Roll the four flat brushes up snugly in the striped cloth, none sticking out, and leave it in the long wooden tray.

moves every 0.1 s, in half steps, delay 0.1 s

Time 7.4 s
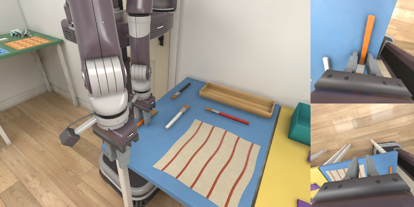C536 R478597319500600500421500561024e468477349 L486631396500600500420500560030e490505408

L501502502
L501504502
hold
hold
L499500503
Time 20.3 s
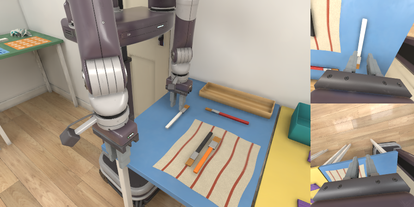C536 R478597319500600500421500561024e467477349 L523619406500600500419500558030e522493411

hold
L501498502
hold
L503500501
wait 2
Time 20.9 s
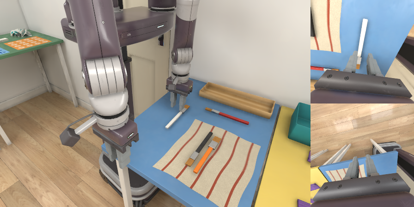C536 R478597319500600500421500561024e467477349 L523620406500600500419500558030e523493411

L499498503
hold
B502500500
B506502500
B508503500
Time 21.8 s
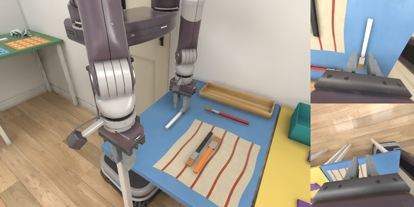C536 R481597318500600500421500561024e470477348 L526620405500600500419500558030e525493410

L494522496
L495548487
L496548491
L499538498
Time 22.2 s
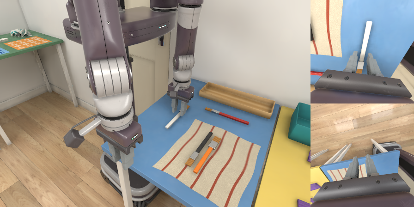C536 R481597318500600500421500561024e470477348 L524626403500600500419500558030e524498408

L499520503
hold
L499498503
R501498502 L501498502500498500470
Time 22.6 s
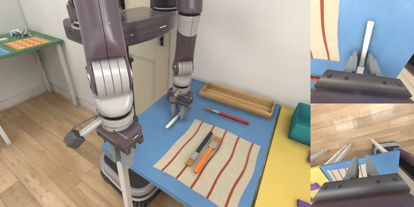C536 R481597318500600500421500561024e470477348 L524630403500600500419500558030e524504408

hold
hold
hold
hold
hold
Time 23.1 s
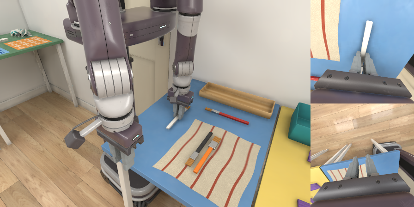C536 R481597318500600500421500561024e470477348 L524630403500600500418500558014e524504408

L500464500
L501432493
L514436466500502500500
L529454434
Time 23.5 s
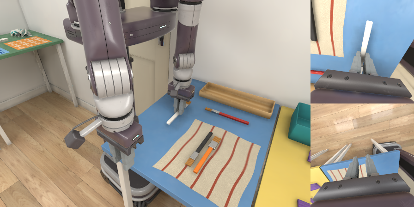C536 R481597318500600500421500561024e470477348 L525621401500600500419500558014e524497409

L539476415500502500500
L542490407500502500500
L541498405
L541498405497502499500
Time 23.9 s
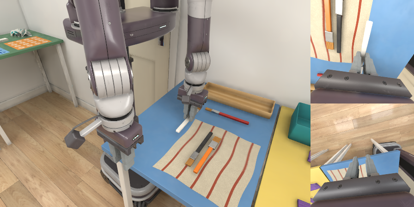C536 R481597318500600500421500561024e470477348 L533617382500600501419499559014e527495408

L541498405497504499500
L541502405
L536522418
L528540437
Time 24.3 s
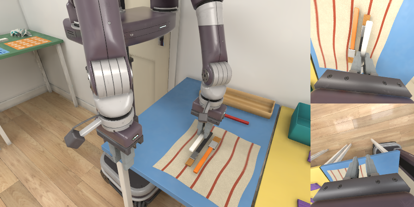C536 R481597318500600500421500561024e470477348 L542617361500600501420499561014e530506405

L516546465
L505540491497500499510
L501524502497500499509
hold
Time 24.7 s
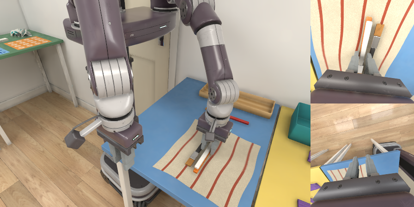C536 R481597318500600500421500561024e470477348 L545627354500600501421500561024e531525406

L499500503
hold
hold
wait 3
L502464506
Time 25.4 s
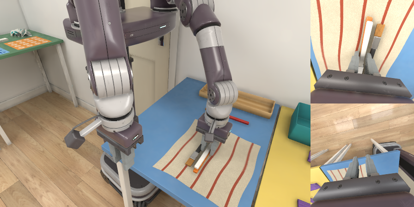C536 R481597318500600500421500561024e470477348 L545627354500600500421500561023e531526406

L505434511500504500500
L517438532500522500500
L532460556500540500503
L539480568501552502500
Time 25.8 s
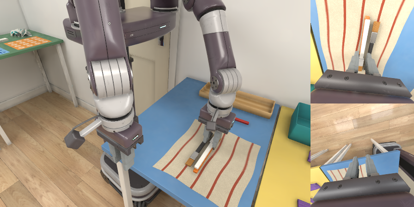C536 R481597318500600500421500561024e470477348 L547618357501600499425501566023e533512406

L542496571503558501500
L542504571502558499500
L540504572500558500504
L540504572500560500500
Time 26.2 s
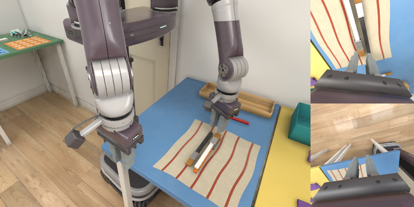C536 R481597318500600500421500561024e470477348 L556616371501600499458501591026e541503410

L542504571502560499500
L542504571502558499500
L542504571500558500500
L542504571500560500500
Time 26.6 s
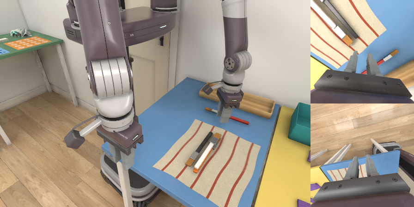C536 R481597318500600500421500561024e470477348 L565617386501600500502500600030e549499415

L541506568500558500500
L537504565502554499500
L532504558502548499500
L518502534500528500500
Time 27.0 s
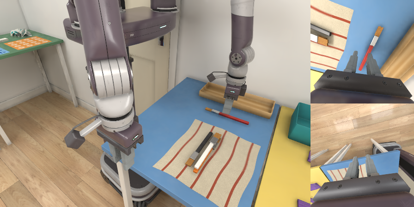C536 R481597318500600500421500561024e470477348 L575619401500600499545500589030e558497423

L505500513
L501498502
L500498500502500499500
hold
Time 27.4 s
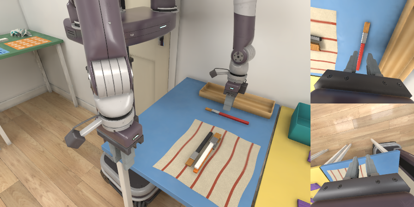C536 R481597318500600500421500561024e470477348 L577619406500600499555500583030e561497425

Re503502501 Le506498493
L499498503
hold
hold
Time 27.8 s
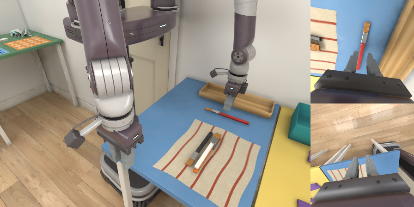C536 R481597318500600500421500561024e470477348 L577619405500600500556500583030e561497424

L500524500
L499550498
L497552499498502501500
L498538501
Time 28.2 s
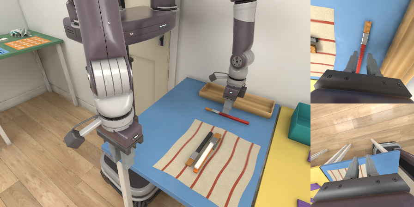C536 R481597318500600500421500561024e470477348 L577625405500600500556500583030e562503424

L499520503
hold
hold
L499498503500500500471
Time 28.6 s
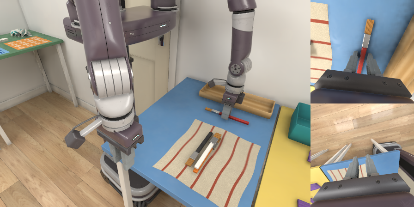C536 R481597318500600500421500561024e470477348 L577630405500600500556500583030e562508423

hold
hold
hold
hold
hold
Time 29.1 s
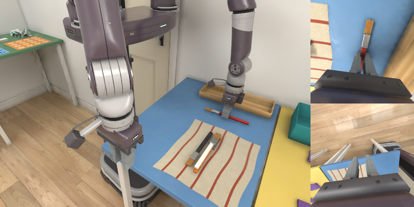C536 R481597318500600500421500561024e470477348 L577630405500600500556500583014e562508423

L501466502500498500500
L497436499500494500500
L485436484500474500500
L473450470500454500500
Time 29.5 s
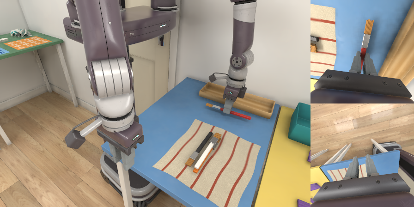C536 R481597318500600500421500561024e470477348 L577622404500600499552500585014e561501424

L465470456500444500500
L459490447500444500500
L457498446500444500500
L456500449500444500500
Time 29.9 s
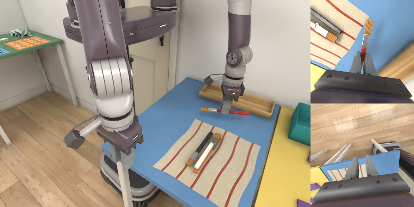C536 R481597318500600500421500561024e470477348 L568617394501600500513500599014e554496419

L455498447498442501500
L455498447498442501500
L457498448498444501500
L457498446498442501500
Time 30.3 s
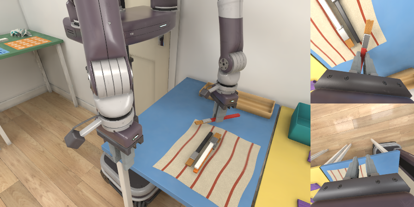C536 R481597318500600500421500561024e470477348 L558617382500600500470500595014e545498412

L457498446500442500500
L457498446500444500500
L454498445497446499500
L455502447497454499500
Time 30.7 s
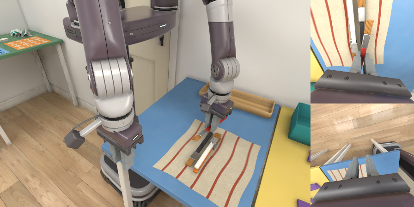C536 R481597318500600500421500561024e470477348 L548617369500600501432500574014e537502408

L458522450498472501500
L464542459
L479546476
L495538493498500501510
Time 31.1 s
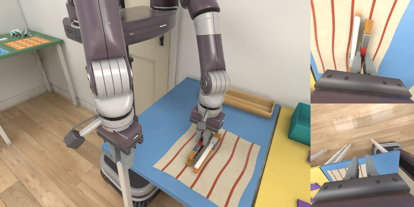C536 R481597318500600500421500561024e470477348 L539623359500600500421500561014e529513405

L502522504498500501509
hold
L499498503
hold
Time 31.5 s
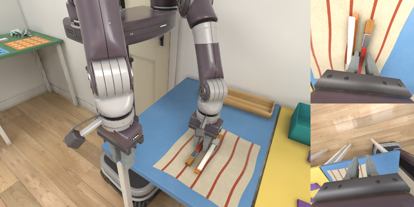C536 R481597318500600500421500561024e470477348 L540627358500600500421500561023e529519405

hold
hold
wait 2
L500482504
L501470502500500500524
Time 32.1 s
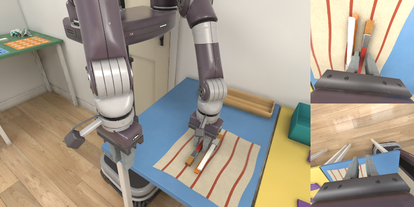C536 R481597318500600500421500561024e470477348 L539627358500600500421500561023e529519405

L507478497
L514492492500500500531
L514498492
L510500494
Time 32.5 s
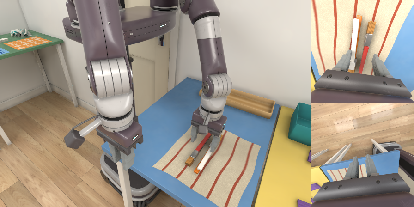C536 R481597318500600500421500561024e470477348 L541623357500600500421500561062e530517405

L506514498
L503526501
L500528504
L499520503
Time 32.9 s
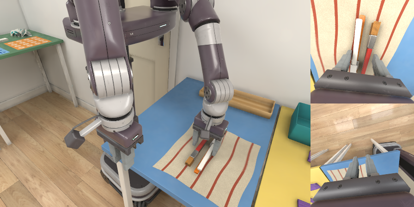C536 R481597318500600500421500561024e470477348 L542627356500600500421500561062e530522406

L499512503
hold
hold
L500496504500500500475
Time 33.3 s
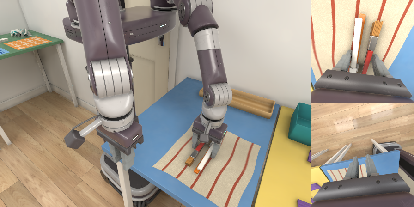C536 R481597318500600500421500561024e470477348 L542630356500600500421500561062e530526406

hold
hold
hold
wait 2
L501496502499500498511
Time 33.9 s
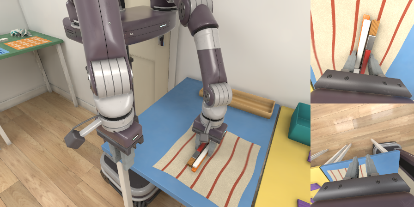C536 R481597318500600500421500561024e470477348 L542630356500600500421500561037e530526406

R502500506 L499490503
R517514521 L499464513
R534530540 L501442530500500500491
R546540555 L500456565
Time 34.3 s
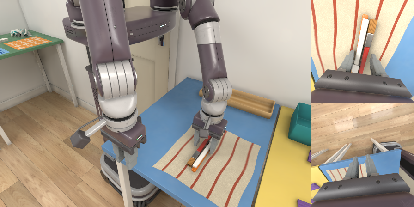C536 R483599321500600500421500561024e471478349 L542625358501600499421501561048e530520405

R553546561 L499482598501500502481
R553548562 L500498610
R553548562 L500500610
R553548562 L499500600
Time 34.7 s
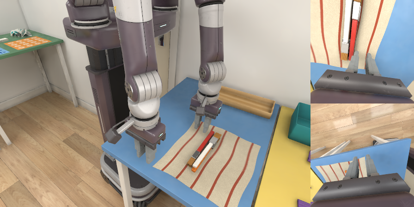C536 R495610333500600500421500561024e482485352 L543622378500600499421501561024e533503407

R553548561 L498500581
R545542553 L498500548
R536534541 L499500518
R521518524
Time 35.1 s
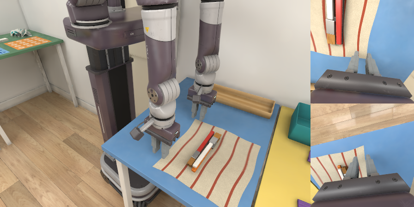C536 R506620345500600500421500561024e493494357 L543622392500600499421501561024e536498410

hold
R501498502
hold
hold
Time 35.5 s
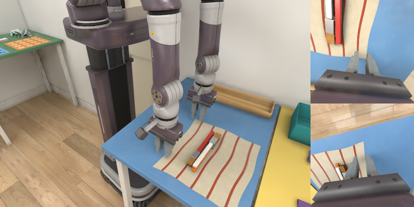C536 R508622347500600500421500561024e496497359 L543622392500600500421500561024e536498410

hold
R501498502
hold
R501498502
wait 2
R507522497 L503522501
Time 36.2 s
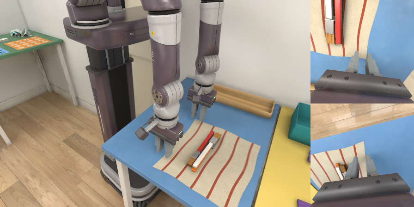C536 R508622347500600500421500561024e496497359 L543622392500600500421500561024e536498410

R512544493 L504546500
R509542494 L504544498
R504530498498498501500 L500530500
R499514503 L499514503
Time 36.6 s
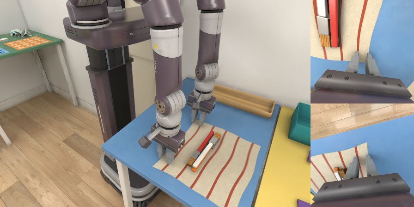C536 R510629346500600501421500561024e497504358 L543630391500600500421500561024e537506410

R499502503
hold
R501502502500502500490 L500506504500500500490
R501502502500502500490 L500506504500500500490
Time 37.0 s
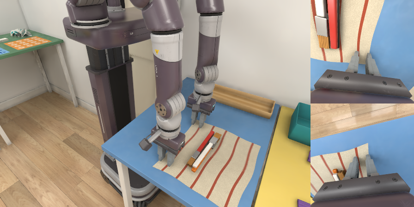C536 R510631346500600500420500560024e498506359 L543631391500600499421500561024e537507410

R499502503500500500491 L499506503500500500492
R499502503500498500493 L499506503500500500493
R498502501500500500495
L499506503500500500495
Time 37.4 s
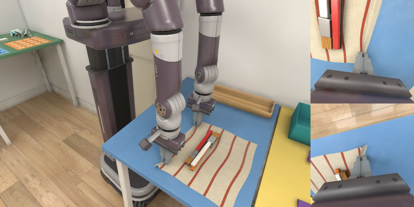C536 R510631346500600499420501561005e498506359 L543631391500600500421500561004e537507410

hold
hold
hold
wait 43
R490498508 L491502510
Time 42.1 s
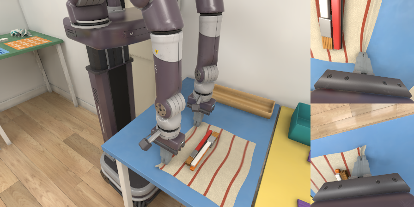C536 R510631346500600500421501561002e498506358 L543631391500600500421500561002e537507410

R481494516 L481498516
R470492523 L469494525
R461492531 L461492531
R461494531 L462494533
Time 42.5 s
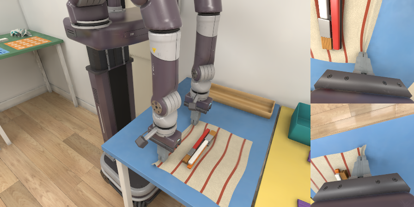C536 R506630348500600500421500561002e497504359 L540630394500600500421500561002e535505409

R465496530e475498519 L463498530
R471498525e470502527 L470498523
R479496517e478500520 L480494519
R495482504 L500480504
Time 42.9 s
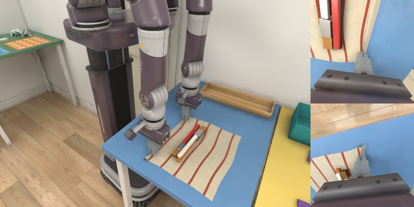C536 R498630354501600499421501561002e492503362 L532630400500600499421501561002e530504409

R512470493501500502500 L515470490
R524466484 L527466481
R528466480 L532466478
R532472478 L537472474
